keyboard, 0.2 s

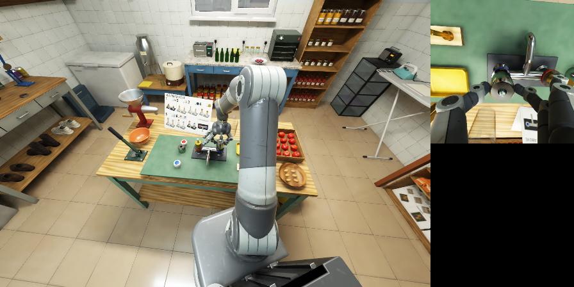R 33 711 632, -4 100 1, -99 -4 10, 47, tips 0 -37 176, 30 107 171, 0 34 178, -30 110 169. Base. Head -19 49. Camera 896, 0 75 66, 100 0 0

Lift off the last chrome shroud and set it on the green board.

> r30 x15 index 0 -1 1 middle 0 -1 -1 ring 0 -4 2
